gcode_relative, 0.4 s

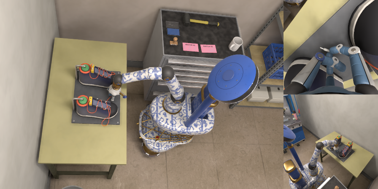R 538 12 30, 8 3 -100, 91 40 9, 13, tips 0 28 100, 8 1 134, -8 1 134. Base. Camera 627 930 1962, -14 -44 -89, -99 -2 17

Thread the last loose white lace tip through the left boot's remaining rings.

G91 G1 X10.4 Y-0.1 Z65.0 A0.2 B-6.3 C-32.9 S0.0
